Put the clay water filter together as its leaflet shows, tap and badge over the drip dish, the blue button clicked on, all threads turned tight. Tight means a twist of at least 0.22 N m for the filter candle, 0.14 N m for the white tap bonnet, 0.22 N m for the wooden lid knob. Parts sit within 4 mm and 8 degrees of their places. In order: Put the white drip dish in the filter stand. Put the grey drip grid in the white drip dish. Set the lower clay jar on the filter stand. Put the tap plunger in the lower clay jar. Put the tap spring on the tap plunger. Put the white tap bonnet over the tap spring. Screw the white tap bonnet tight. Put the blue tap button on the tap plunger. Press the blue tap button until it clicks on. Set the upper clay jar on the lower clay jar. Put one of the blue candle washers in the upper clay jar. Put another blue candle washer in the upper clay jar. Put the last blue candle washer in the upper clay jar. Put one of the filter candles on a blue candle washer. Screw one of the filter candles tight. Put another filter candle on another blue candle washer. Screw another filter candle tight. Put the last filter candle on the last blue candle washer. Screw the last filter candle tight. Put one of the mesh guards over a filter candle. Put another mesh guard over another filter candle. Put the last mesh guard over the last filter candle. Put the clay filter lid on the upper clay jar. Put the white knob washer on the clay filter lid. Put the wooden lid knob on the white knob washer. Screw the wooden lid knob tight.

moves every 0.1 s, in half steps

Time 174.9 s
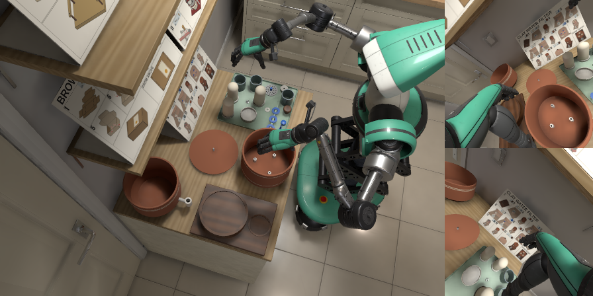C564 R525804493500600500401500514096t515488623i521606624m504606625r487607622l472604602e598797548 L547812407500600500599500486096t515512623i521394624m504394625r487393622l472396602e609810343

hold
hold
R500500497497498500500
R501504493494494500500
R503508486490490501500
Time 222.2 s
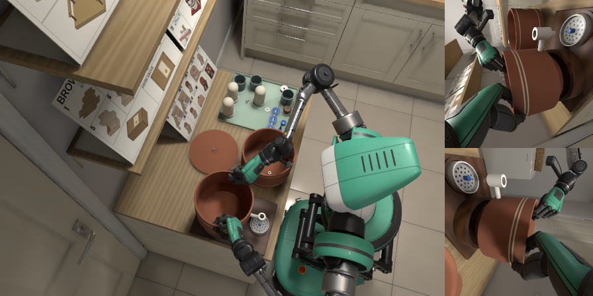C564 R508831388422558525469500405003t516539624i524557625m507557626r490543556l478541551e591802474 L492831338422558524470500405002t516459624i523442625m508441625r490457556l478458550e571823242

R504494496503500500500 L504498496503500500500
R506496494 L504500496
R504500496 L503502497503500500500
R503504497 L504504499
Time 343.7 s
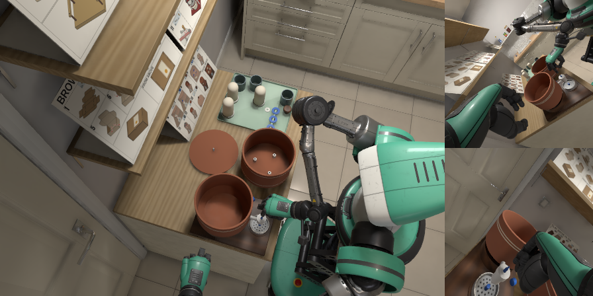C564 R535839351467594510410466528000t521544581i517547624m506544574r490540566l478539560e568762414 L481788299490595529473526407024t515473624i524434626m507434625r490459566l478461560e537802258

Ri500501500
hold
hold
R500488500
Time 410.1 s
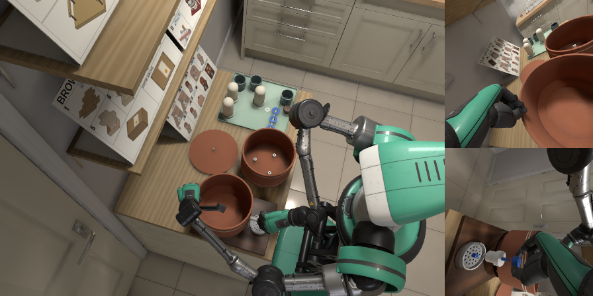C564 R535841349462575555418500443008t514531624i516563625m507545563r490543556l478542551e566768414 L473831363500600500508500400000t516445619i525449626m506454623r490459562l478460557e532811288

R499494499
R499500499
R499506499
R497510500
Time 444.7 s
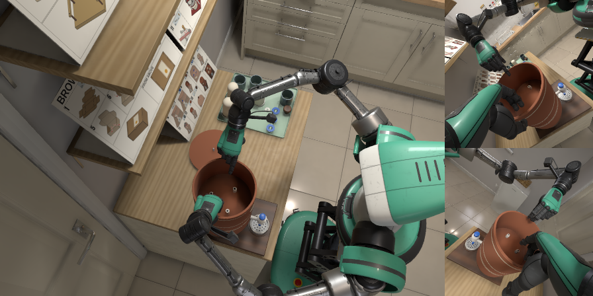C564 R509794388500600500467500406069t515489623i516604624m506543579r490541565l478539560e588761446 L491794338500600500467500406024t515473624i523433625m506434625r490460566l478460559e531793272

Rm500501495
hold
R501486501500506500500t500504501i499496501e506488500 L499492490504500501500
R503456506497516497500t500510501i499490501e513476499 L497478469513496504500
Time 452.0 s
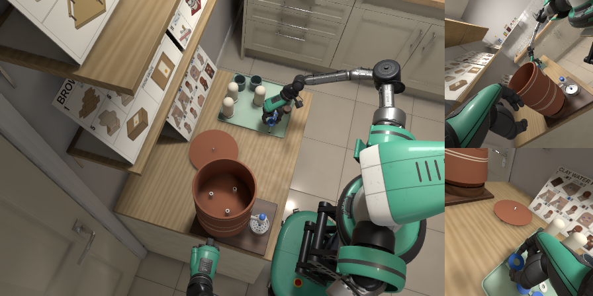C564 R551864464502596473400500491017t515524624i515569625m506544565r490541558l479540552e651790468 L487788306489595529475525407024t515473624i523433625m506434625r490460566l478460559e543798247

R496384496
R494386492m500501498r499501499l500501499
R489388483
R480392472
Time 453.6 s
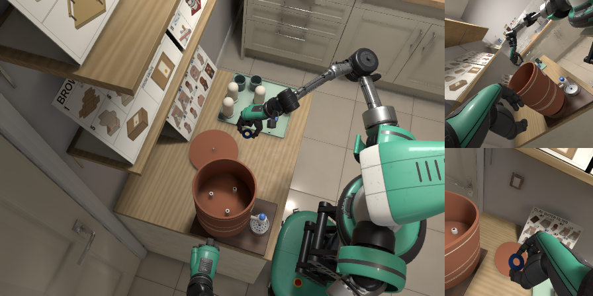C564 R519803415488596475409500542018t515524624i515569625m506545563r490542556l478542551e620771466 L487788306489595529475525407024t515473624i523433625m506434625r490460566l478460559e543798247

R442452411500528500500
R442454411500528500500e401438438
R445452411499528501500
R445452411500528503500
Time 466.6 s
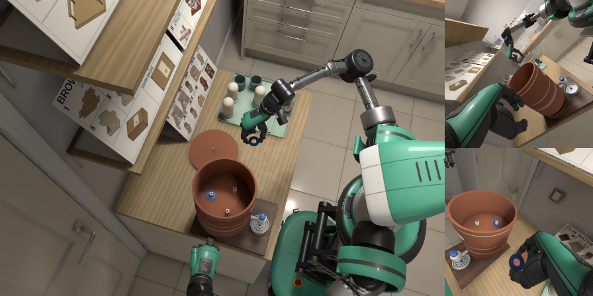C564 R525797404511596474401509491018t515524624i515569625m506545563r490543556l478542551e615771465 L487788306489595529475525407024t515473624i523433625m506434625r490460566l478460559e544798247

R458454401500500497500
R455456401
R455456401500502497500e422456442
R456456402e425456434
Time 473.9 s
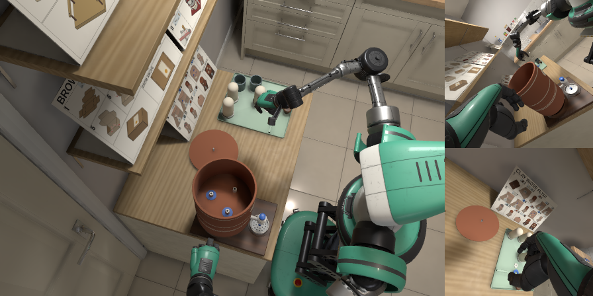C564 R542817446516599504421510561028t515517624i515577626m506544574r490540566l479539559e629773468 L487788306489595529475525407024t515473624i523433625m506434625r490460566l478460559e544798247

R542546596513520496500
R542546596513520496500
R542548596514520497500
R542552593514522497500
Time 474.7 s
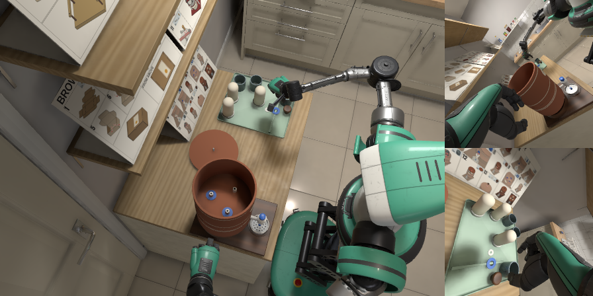C564 R557843482523596516441501581029t515517624i515577626m506544574r490540566l479539559e645786469 L487788306489595529475525407024t515473624i523433625m506434625r490460566l478460559e544798247

R518606538
R513610524
R506602511
R501590504
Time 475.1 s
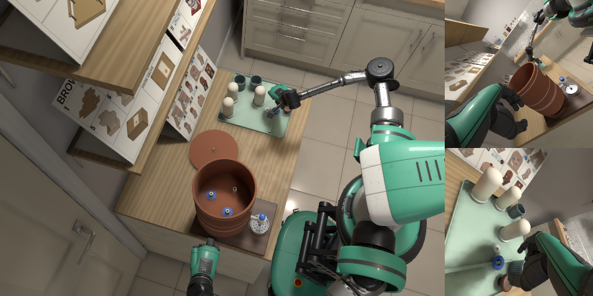C564 R559864486523596516442500582029t515517624i515577626m506544574r490540566l479539559e644788469 L487788306489595529475525407024t515473624i523433625m506434625r490460566l478460559e544798247

R500570500
R501550499
R501526499
hold
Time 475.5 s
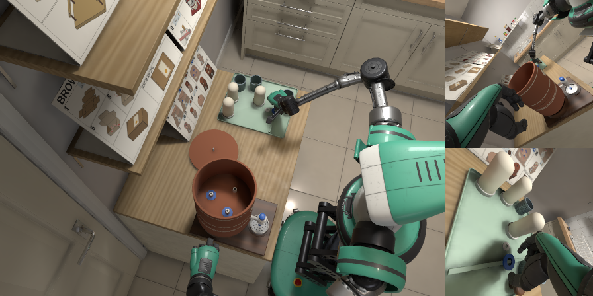C564 R559874486523596516442500582029t515517624i515577626m506544574r490540566l479539559e640789469 L487788306489595529475525407024t515473624i523433625m506434625r490460566l478460559e544798247

hold
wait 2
R497514500
R496528501
R497532500
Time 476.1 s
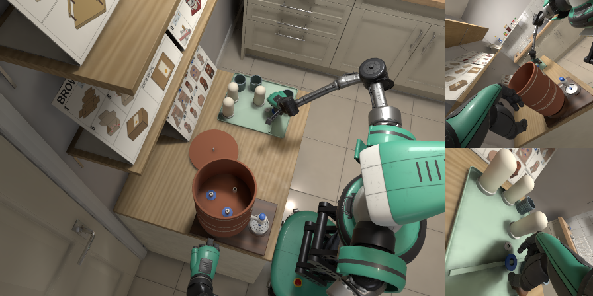C564 R559876486523596516442500582029t515517624i515577626m506544574r490540566l479539559e638789469 L487788306489595529475525407024t515473624i523433625m506434625r490460566l478460559e544798247

R497522500t500503500i500496500
R500512500t500505500i500494500
R500506500t500505500i500494500
Rt500505500i500494500
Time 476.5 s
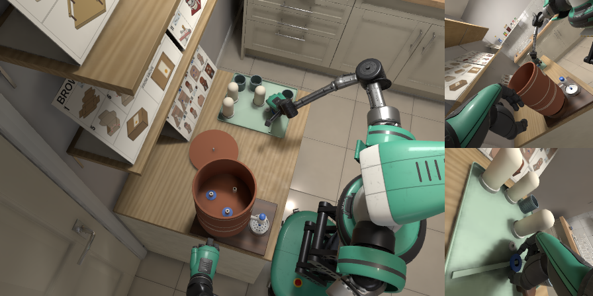C564 R559880486522596516442500582022t515521624i515572626m506544574r490540566l479539559e636790469 L487788306489595529475525407024t515473624i523433625m506434625r490460566l478460559e544798247

Rt500504500i500494500
Rt500501499i500497499
Rt500507499i501492498m500500498r500500499l500500499
Rt501513497i502488496m500500497r500500497l500500497
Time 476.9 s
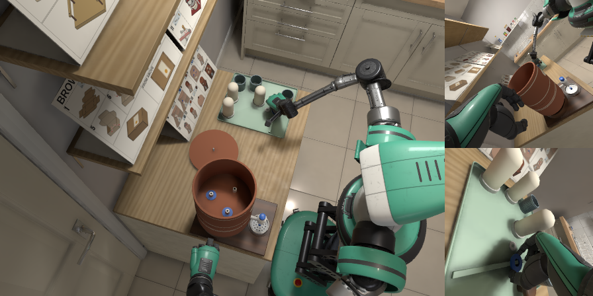C564 R559880486522596516442500582020t515521624i515569625m506544574r490540566l479539559e636790469 L487788306489595529475525407024t515473624i523433625m506434625r490460566l478460559e544798247

R500496500t501515497i502486497m500500497l501500497
R499488496t501515497m500500497r500500497
R490470476499498499500m500500497r500500497l501501498
R479452453499494499500m500500497l501500498
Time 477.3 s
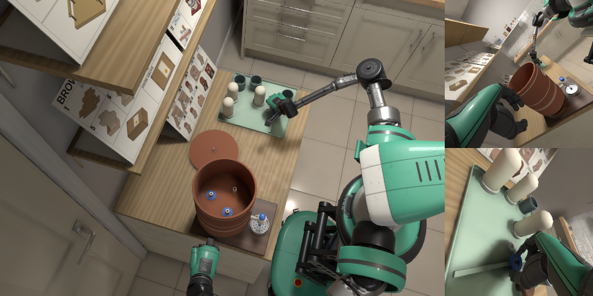C564 R558877485523596516442500581018t515523624i515569625m507544570r490540562l479539556e637790469 L487788306489595529475525407024t515473624i523433625m506434625r490460566l478460559e544798247

R469438432499490499500i502486496m500500497r500500497l500500498
R466432424499490499500m500500497r500500497l500500498
R465428419499490496500
R463426421499490496500m500500497r500501498l500501498
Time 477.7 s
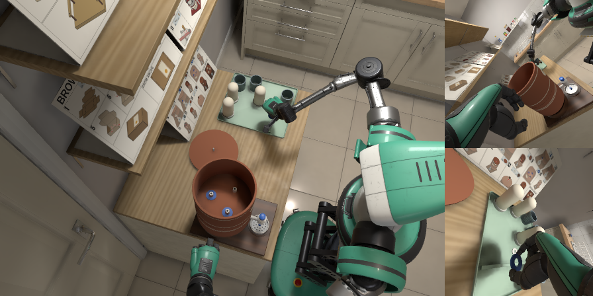C564 R552864470523596517437501577018t515523624i516568625m507544566r490540559l479540553e633788469 L487788306489595529475525407024t515473624i523433625m506434625r490460566l478460559e544798247

R463426421497490497500
R465428422497490497500
R466428421497490497500m500501498r499501499l500501499
R465426419497490497500
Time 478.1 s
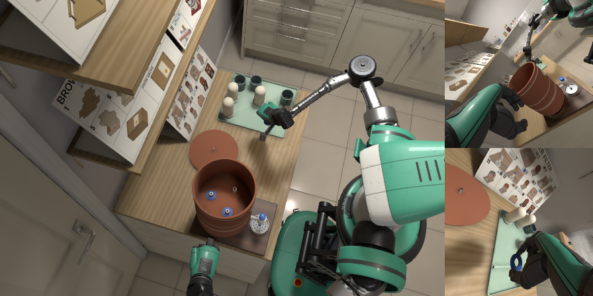C564 R545849454523596517431504572018t515523624i516568625m507544564r490541558l479541552e624784469 L487788306489595529475525407024t515473624i523433625m506434625r490460566l478460559e544798247

R463426421497490497500e438468486
R463428421497490497500r500501499l500501499e438464483
R465428422499490499500e438464477
R463426421499490499500e438466475
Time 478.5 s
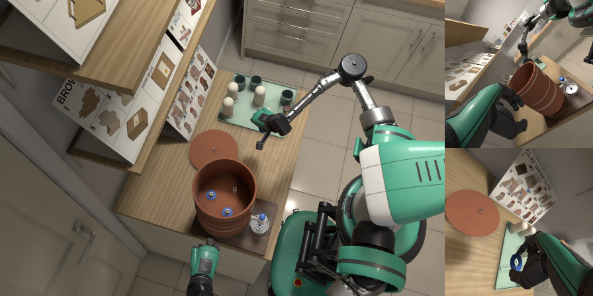C564 R537834437523596518426506567019t515523624i516568625m507545563r490542556l478542551e612777465 L487788306489595529475525407024t515473624i523433625m506434625r490460566l478460559e544798247

R465426422497490497500e438462469
R463428421497488497500
R463426421497490497500
R466428421497490497500
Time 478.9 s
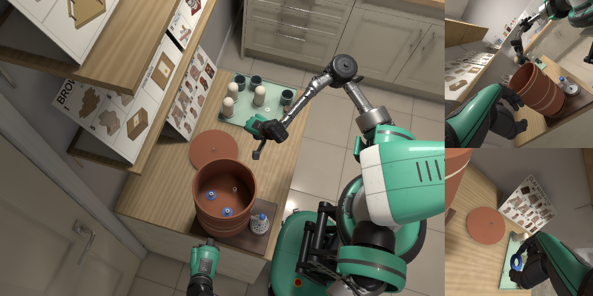C564 R530819421524595518421508561019t515523624i516568625m507545563r490542556l478542551e599770458 L487788306489595529475525407024t515473624i523433625m506434625r490460566l478460559e544798247

R466426421499490499500
R465428422499490499500e452446443
R463428421499490499500e458440438
R463426421497490497500e466434432
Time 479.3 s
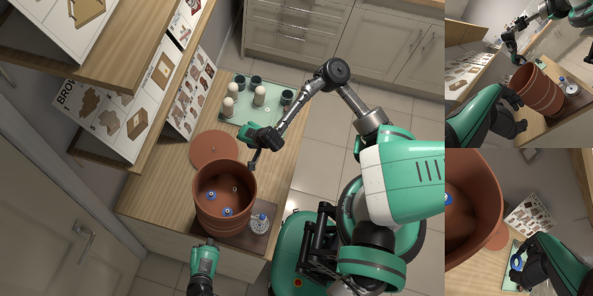C564 R523804405524595519417510555019t515523624i516568625m507545563r490542556l478542551e589760447 L487788306489595529475525407024t515473624i523433625m506434625r490460566l478460559e544798247

R466426421497490497500e470438428
R466426421497488500500e470450428
R465432419497488500500e466468426
R462442417497488500500e465478422
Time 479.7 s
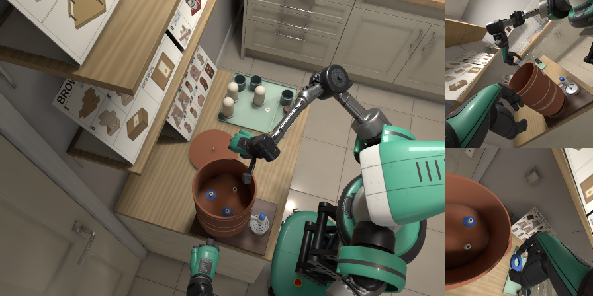C564 R516790388524595519413512548019t515523624i516568625m507545563r490542556l478542551e582750432 L487788306489595529475525407024t515473624i523433625m506434625r490460566l478460559e544798247

R462474414497488497500e463492424
R463514418499488499500e463508432
R475562441e469526463
R486594469e476536490
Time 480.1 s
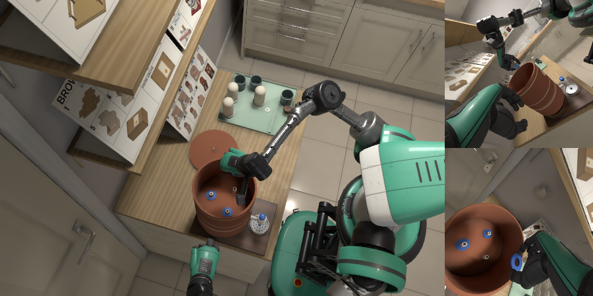C564 R509791372524595520410514542019t515523624i516568625m507545563r490542556l478542551e575751418 L487788305489595529475525407024t515473624i523433625m506434625r490460566l478460559e544798247

R497610492e482538510
R500612500e486538514
R501598501
R501586501e484544510
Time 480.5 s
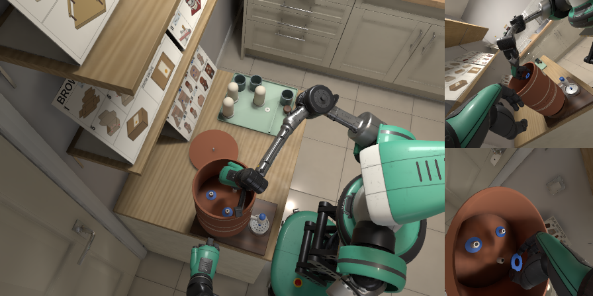C564 R508811371524595520410514542019t515523624i516568625m507545563r490542556l478542551e571758420 L487788306489595529475525407024t515473624i523433625m506434625r490460566l478460559e544798247

R500564500e489540511
R500546500e494526508
R501522501
R503508500
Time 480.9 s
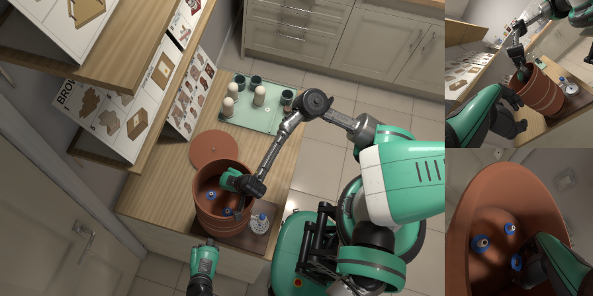C564 R508823371524595520410514542019t515523624i516568625m507545563r490542556l478542551e569764421 L487788306489595529475525407024t515473624i523433625m506434625r490460566l478460559e544798247

hold
hold
hold
Rt502514497i501487497r500501499
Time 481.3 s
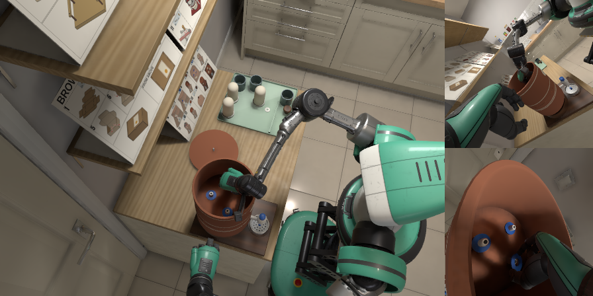C564 R508823371524595520410514542019t515523624i516568625m507545563r490542556l478542551e569764421 L487788306489595529475525407024t515473624i523433625m506434625r490460566l478460559e544798247

R499502501
R500506500
R500508500
R500508500
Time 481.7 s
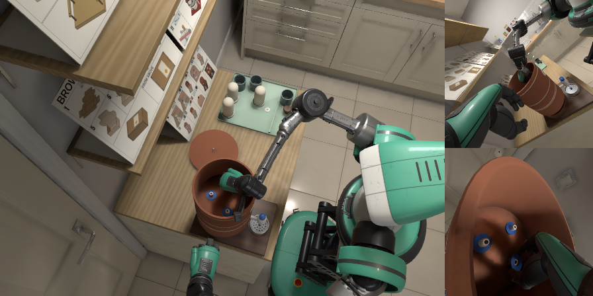C564 R508825371524595520410514542019t516523624i515569625m507545563r490543556l478542550e569765421 L487788306489595529475525407024t515473624i523433625m506434625r490460566l478460559e544798247

R500508500
R500510500
R500510500
R501508501
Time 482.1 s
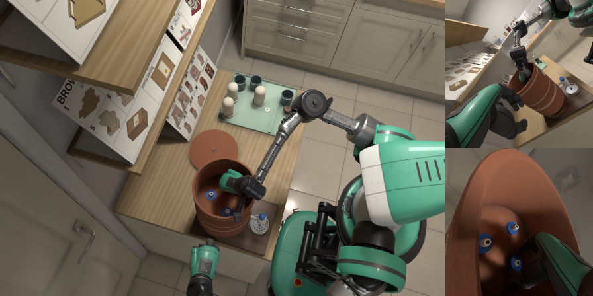C564 R508827371524595520410514542019t516523624i515569625m507545563r490543556l478542550e569766421 L487788306489595529475525407024t515473624i523433625m506434625r490460566l478460559e544798247

R503504500
hold
R500500500t499514497
hold
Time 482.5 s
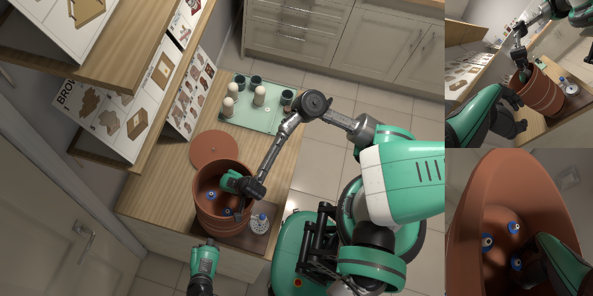C564 R508827371524595520410514542019t516523624i515569625m507545563r490543556l478542550e569766421 L487788306489595529475525407024t515473624i523433625m506434625r490460566l478460559e544798247

Rt500510498i502489498
R500500500499498499500t501503499i501496499
R500498500499496499500t501499500i500501500
R500498500500498500500t501499500i500501500
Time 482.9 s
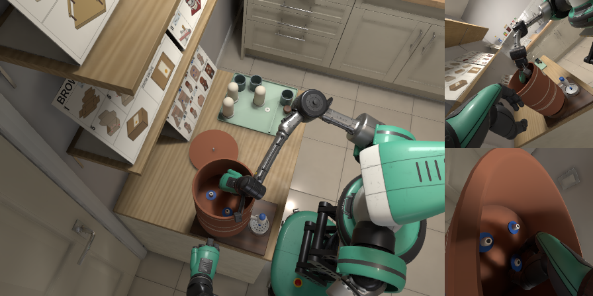C564 R508827371524595520410514540021t516521624i515570625m507545563r490543556l478542550e569766421 L487788306489595529475525407024t515473624i523433625m506434625r490460566l478460559e544798247

R500496500500502500500t500499500i500502500
R500488500t500498500i500502500
R500476500t500494500i500506500m500500502r500499502l500499501
R503452500t499495500m500499506l501497503
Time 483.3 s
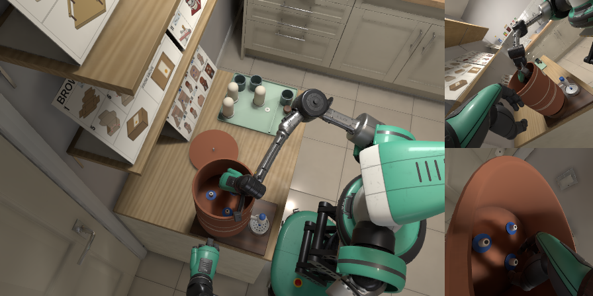C564 R508824371524595519410514542027t516518624i515574626m507545564r490542557l478541551e569765421 L487788306489595529475525407024t515473624i523433625m506434625r490460566l478460559e544798247

R501428501t499499500i500502500m500498507r500499505l500499504
R500406500t499496500i500505500m500499507l501499506e514456492
R500394500t499493500i500508500m500500506r500499507
R501386501i500507500l500500503
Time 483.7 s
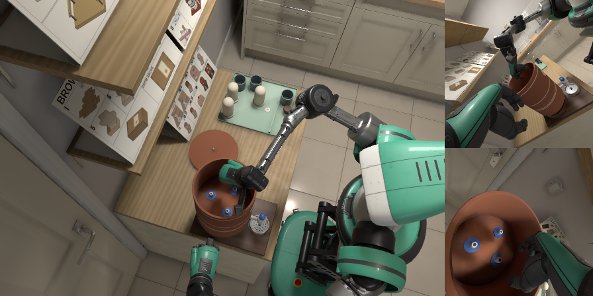C564 R508807371524595519410514542033t515514624i515580626m507543572r490541562l479540557e572758420 L487788306489595529475525407024t515473624i523433625m506434625r490460566l478460559e544798247

R500390508t500496500r500499503l500500502
R499400530500498500500r500500502
R497418554499496501500
R497458582496490504500l500499501e534490562
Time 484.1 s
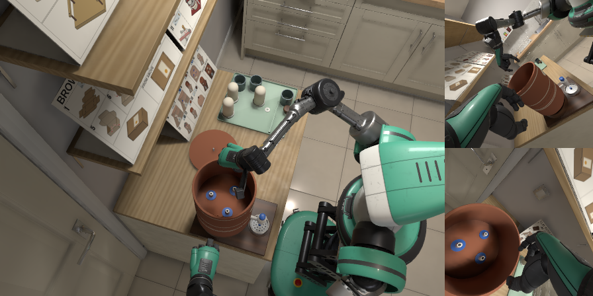C564 R508785378523595519409514540039t515510624i515583626m507544574r490540566l478540559e575751421 L487788305489595529475525407024t515473624i523433625m506434625r490460566l478460559e544798247

R497502599492486506500e541512589
R499538603492486506500e542530596
R500558599493486504500l501500500e540542588
R497562593496488504500e542544579
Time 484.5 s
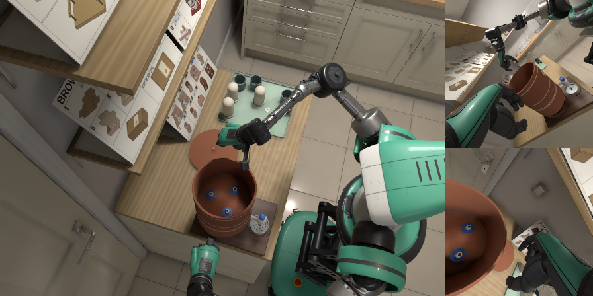C564 R507792397518597516406512530039t515510624i515583626m507544574r490541566l478539559e584756439 L487788306489595529475525407024t515473624i523433625m506434625r490460566l478460559e544798247

R499564592494488503500e545542571
R499564589493488504500
R499564592493488504500
R500564593494490506500
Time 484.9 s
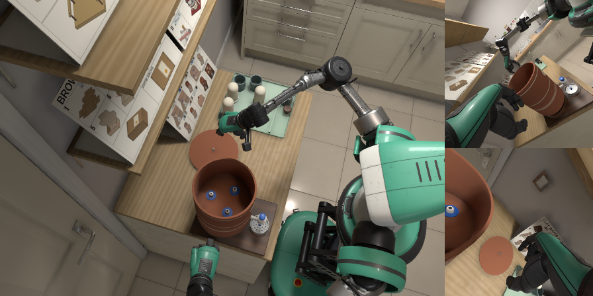C564 R506805415514598513403511522039t515510624i515583626m507544574r490541566l479539559e593765453 L487788305489595529475525407024t515473624i523433625m506434625r490460566l478460559e544798247

R499562595494490506500
R499564592493488504500
R497564591494488503500e545534531
R497562591496488504500
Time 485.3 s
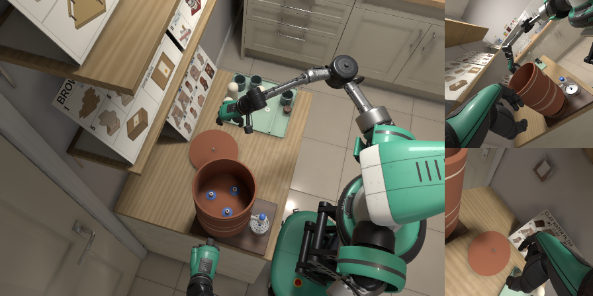C564 R506818434510599510401509513039t515510624i515583626m507544574r490541566l479539559e603774461 L487788306489595529475525407024t515473624i523433625m506434625r490460566l478460559e544798247

R499560592494490506500
R500564593494490506500
R500564593494488506500
R499564592494488506500
